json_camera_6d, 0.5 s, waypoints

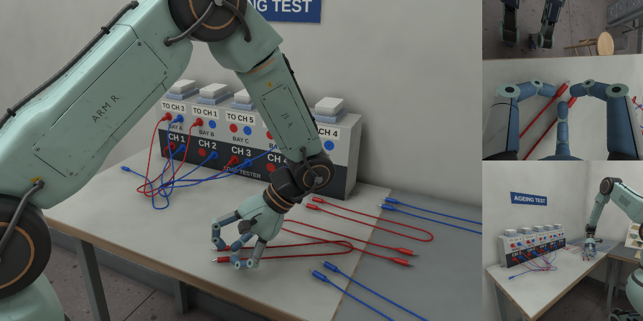R -27 188 807, -60 72 35, -39 -65 65, 25, tips 0 -20 132, 18 10 132, -17 10 132. Base. Camera 546, -3 -90 -43
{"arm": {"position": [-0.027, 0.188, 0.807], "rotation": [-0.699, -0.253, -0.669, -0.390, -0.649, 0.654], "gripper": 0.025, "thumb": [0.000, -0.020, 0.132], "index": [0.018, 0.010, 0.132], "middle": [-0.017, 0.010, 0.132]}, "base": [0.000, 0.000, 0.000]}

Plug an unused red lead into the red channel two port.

{"arm": {"position": [-0.027, 0.208, 0.829], "rotation": [-0.731, -0.264, -0.629, -0.342, -0.656, 0.673], "gripper": 0.017, "thumb": [0.000, -0.019, 0.132], "index": [0.016, 0.009, 0.133], "middle": [-0.016, 0.009, 0.133]}, "base": [0.000, 0.000, 0.000]}
